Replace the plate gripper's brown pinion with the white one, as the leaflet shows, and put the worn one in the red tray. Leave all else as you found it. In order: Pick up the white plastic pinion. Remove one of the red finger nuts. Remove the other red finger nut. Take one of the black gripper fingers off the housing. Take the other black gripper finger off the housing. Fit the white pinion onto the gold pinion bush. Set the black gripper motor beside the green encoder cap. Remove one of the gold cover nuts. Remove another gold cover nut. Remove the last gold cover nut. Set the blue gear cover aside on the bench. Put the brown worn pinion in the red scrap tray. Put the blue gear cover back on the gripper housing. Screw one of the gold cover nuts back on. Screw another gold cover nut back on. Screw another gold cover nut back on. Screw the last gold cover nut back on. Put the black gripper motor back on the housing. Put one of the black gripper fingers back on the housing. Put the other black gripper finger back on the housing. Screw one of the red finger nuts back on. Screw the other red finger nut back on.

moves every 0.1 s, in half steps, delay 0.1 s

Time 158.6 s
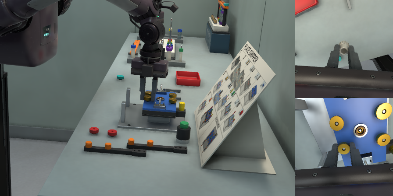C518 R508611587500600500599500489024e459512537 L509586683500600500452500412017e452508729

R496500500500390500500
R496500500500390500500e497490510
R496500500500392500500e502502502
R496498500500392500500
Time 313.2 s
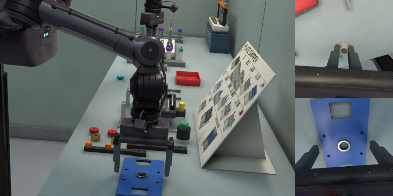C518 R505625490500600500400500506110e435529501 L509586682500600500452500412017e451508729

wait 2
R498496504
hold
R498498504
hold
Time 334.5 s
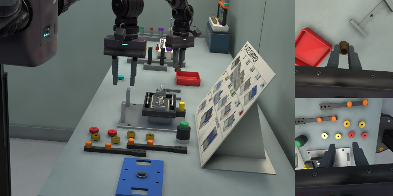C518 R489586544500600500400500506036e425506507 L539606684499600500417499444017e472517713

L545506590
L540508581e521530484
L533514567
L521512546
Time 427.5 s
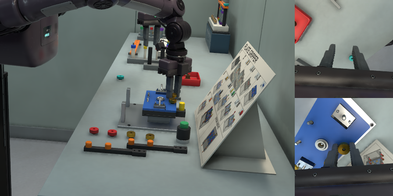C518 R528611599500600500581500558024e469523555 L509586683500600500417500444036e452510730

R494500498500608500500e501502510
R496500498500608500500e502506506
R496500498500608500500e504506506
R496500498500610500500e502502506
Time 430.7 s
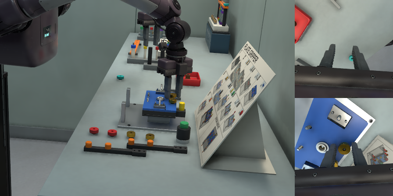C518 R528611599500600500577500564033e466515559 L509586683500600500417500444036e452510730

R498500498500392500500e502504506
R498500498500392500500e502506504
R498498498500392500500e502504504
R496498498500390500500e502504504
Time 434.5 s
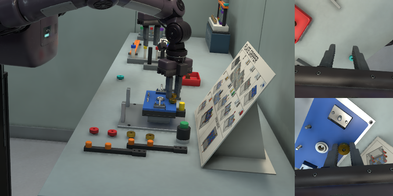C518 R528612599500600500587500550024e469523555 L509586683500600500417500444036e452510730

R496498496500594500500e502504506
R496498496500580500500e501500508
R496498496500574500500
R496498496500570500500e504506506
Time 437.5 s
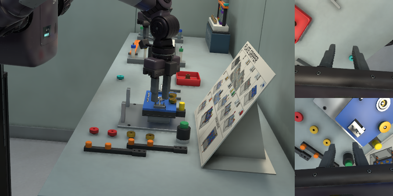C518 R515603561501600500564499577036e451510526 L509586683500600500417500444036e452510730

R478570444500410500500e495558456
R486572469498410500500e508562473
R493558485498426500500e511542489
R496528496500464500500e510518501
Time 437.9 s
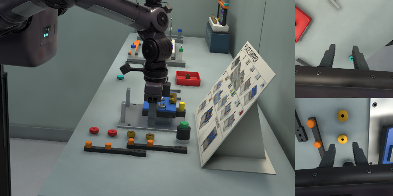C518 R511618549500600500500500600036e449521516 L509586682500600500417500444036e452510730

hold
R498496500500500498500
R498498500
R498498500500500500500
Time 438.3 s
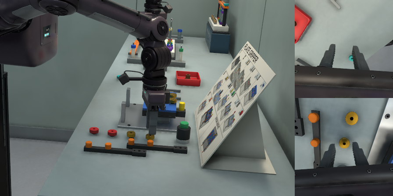C518 R511621548500600500484500599036e449523515 L509586682500600500417500444036e452510730

R498506500
R496522500
R496532502
R496528500
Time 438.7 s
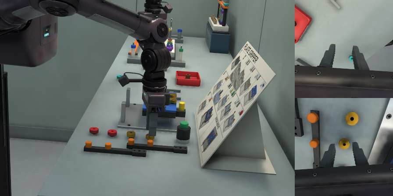C518 R510624548500600500484500599036e450524515 L509586682500600500417500444036e452510730

R496518500e508520501
hold
hold
R498496500500500500500
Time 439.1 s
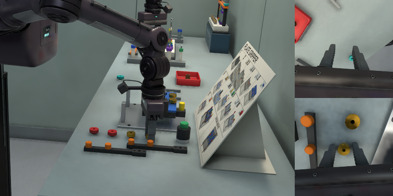C518 R510628548500600500484500599036e451527515 L509586682500600500417500444036e452510730

R498498500
R498498500500500500464
hold
hold
hold
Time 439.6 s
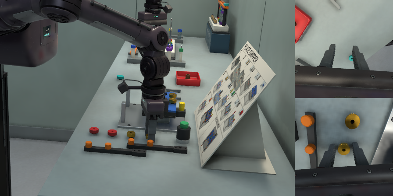C518 R510628548500600500484500599036e451527515 L509586682500600500417500444036e452510730

hold
hold
R498488500500490500500
R498464500500468500500
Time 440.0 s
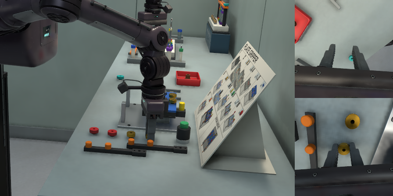C518 R510628548500600500484500599023e451527515 L509586682500600500417500444036e452510730

R498438506500446500500
R497420514500430500500
R498416532500418500500
R496424552500416500500
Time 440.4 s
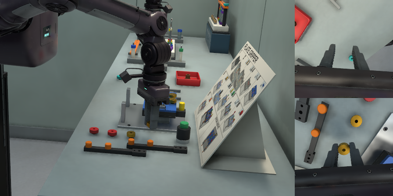C518 R510616550500600500449500586023e449520516 L509586682500600500417500444036e452510730

R497438570500416500500e513452547
R496458582500416500500
R495474590500416500500
R497488596500416500500
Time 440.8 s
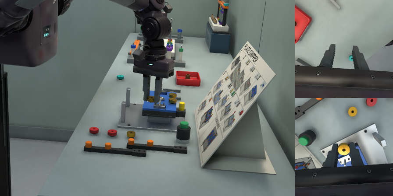C518 R510602564500600500407500537023e450509524 L509586682500600500417500444036e452510730

R495498596500416500500
R495502596502416500500
R495506590502416500500
R496512576500416500500
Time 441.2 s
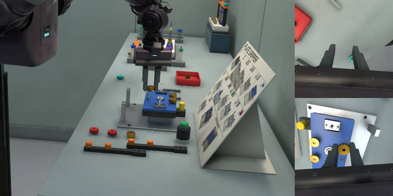C518 R509601586500600500404500473023e455505538 L509586683500600500417500444036e452510730

R496516556500426500500
R495522534502446500500e509500539
R497520516502468500500
R498508504500486500500
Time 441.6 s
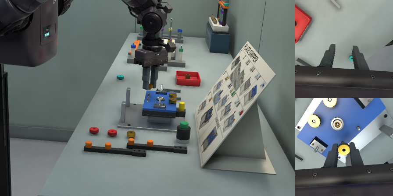C518 R508605599500600500432500427023e459504550 L509586683500600500417500444036e452510730

hold
hold
hold
R498504498
R498508496
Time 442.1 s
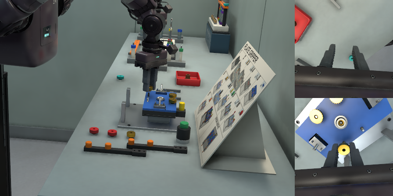C518 R508607600499600500436499423023e459504551 L509586683500600500417500444036e452510730

R498510496
R498510498
R498510498
R498508498500500498500
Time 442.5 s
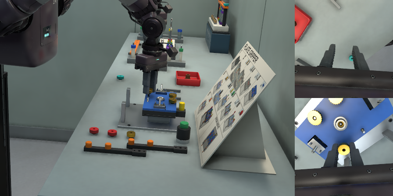C518 R509609600499600500436499423023e460506551 L509586683500600500417500444036e452510730

R498508498
R498508498
R498498498
hold
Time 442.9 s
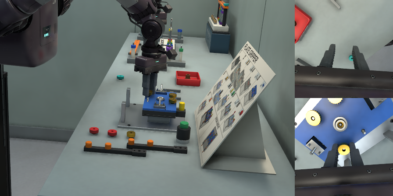C518 R508610600500600500436500423023e460506551 L509586683500600500417500444036e452510730

hold
hold
hold
hold
R498500498502546500500
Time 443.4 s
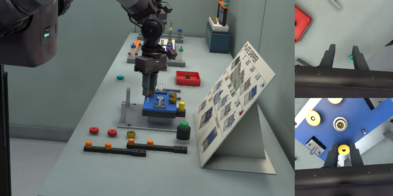C518 R508610600500600500436500423023e460506551 L509586683500600500417500444036e452510730

R498500498502594500500
R498500498500608500500
R498500498500608500500
R498500498500610500500
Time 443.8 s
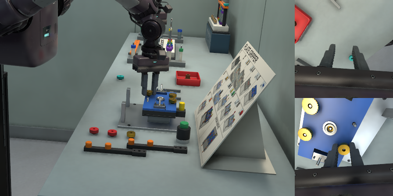C518 R508610600500600500405500468023e462510548 L509586683500600500417500444036e452510730

R500500498500610500500
R500500498500608500500
R500500498500608500500
R500500498500610500500e504512498
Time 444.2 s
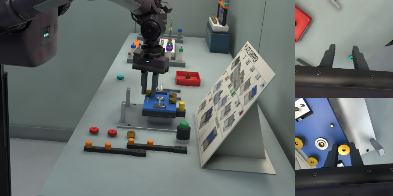C518 R508610600500600500413500549023e464517544 L509586683500600500417500444036e452510730

R500500498500610500500e502502502
R500500498500610500500e502498506
R500500498500610500500e502502502
R500500498500608500500e502500504
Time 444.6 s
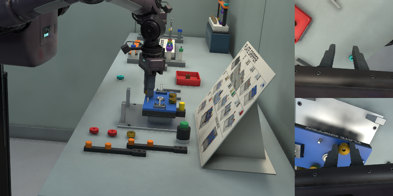C518 R508610600500600500478500598023e465518543 L509586683500600500417500444036e452510730

R500500498500608500500
R500500496500608500500e502502504
R500500496500610500500e501498508
R500502496498610500500e501498508
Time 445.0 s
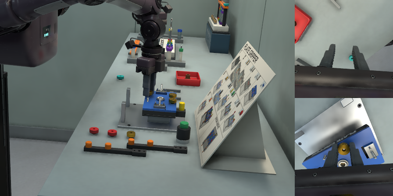C518 R508611600500600501557499582023e465519543 L509586683500600500417500444036e452510730

R500502496498610500500e504502506
R500502496498608500500e502500504
R500502496500610500500e504504504
R500502496500610500500e502502504
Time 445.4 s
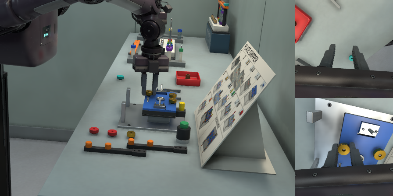C518 R508611600500600501599500512023e465519543 L509586683500600500417500444036e452510730

R498502496500608502500e501498508
R498502496500608502500e502502504
R498502496500610500500e504504506
R498502496500610500500e504504504
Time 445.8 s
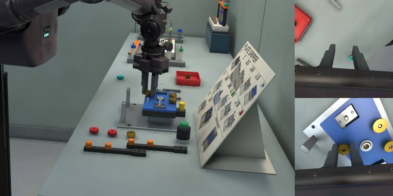C518 R508611600500600500576500435023e465518543 L509586683500600500417500444036e452510730

R498502496500600502500
R498502496500562500500
hold
hold
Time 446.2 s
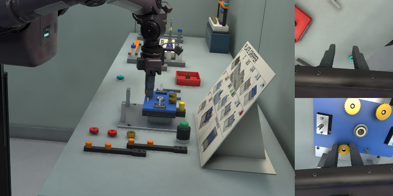C518 R509611600500600500517500402023e465520543 L509586683500600500417500444036e452510730

R498502498500500500500
hold
R498498498
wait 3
R498498498500500500500
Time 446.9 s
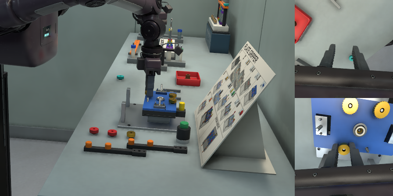C518 R509611600500600500515500401023e465521543 L509586683500600500417500444036e452510730

hold
hold
hold
R498498498500500500514
R498498498500500500510
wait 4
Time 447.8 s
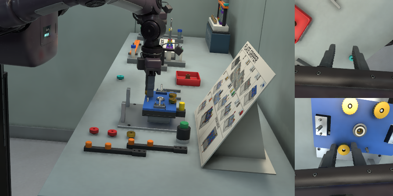C518 R509610600500600500515500401033e465521542 L509586683500600500417500444036e452510730

hold
R496500500500470500500
R496502498500424500500
R496502498500398500500e495478514
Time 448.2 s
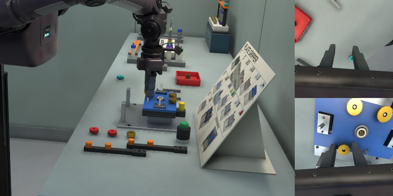C518 R509611600500600500532500405033e465520543 L509586683500600500417500444036e452510730

R498498498500392498500
R498498498500390498500
R498498500500390500500e493474517
R498498498500392500500
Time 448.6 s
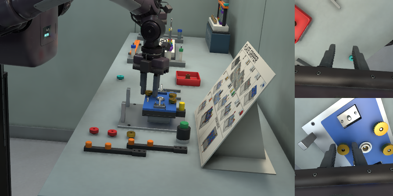C518 R509611600500600500592500460033e464515545 L509586683500600500417500444036e452510730

R498498498500392500500
R496498498500392500500e490474521
R496498498500392500500
R498498500500390498500
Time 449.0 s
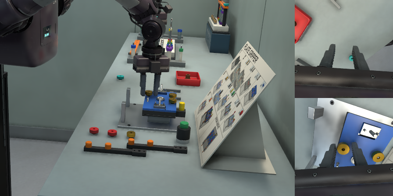C518 R509611600500600500591500541033e461509549 L509586683500600500417500444036e452510730

R498498500502390498500
R496500498500392500500e499496508
R498498496500392500500e504504502
R498498498500392500500e504504500
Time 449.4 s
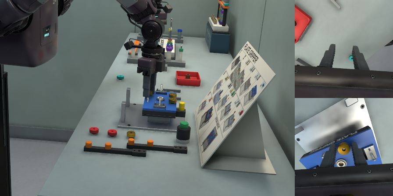C518 R508611600500600500531500595033e459505552 L509586683500600500417500444036e452510730

R498498498500392500500e502502502
R496500500500392500500e502502504
R498498500500390498500e502502502
R498498498500390498500e504506500
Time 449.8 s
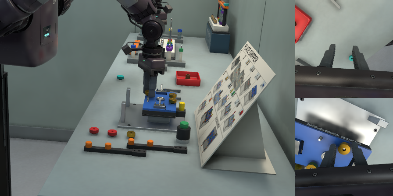C518 R508611600500600500450500587033e459505552 L509586683500600500417500444036e452510730

R498500498500392500500
R496500498500392500500e502500506
R496498498500390500500e504506498
R498498498502390500500e504508498
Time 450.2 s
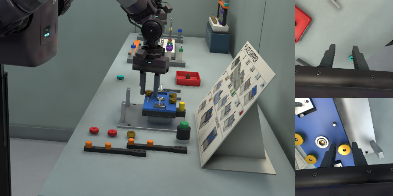C518 R508611600500600500402500521033e459504552 L509586683500600500417500444036e452510730

R498498498500392500500e502502504
R498498498500392500500e504502506
R498498500500392500500
R498498500500420500500
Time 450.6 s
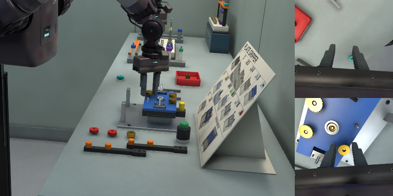C518 R509611600500600500419500442033e459504552 L509586683500600500417500444036e452510730

R496498498500464500500
hold
hold
hold
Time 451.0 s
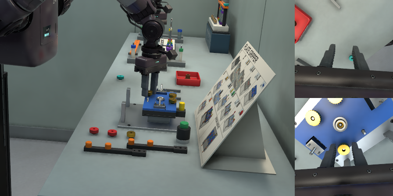C518 R508611600500600500437500423033e458502554 L509586683500600500417500444036e452510730

hold
R498498500
R498500502
R498500500
hold
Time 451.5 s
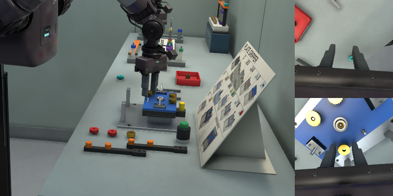C518 R509611600500600500436500423033e458503554 L509586683500600500417500444036e452510730

R498498498
hold
R498498498500500500467
hold
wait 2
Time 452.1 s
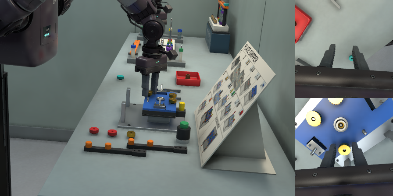C518 R509611600500600500436500423032e458503554 L509586683500600500417500444036e452510730

hold
hold
R498500500500510498500
R498500500500550498500
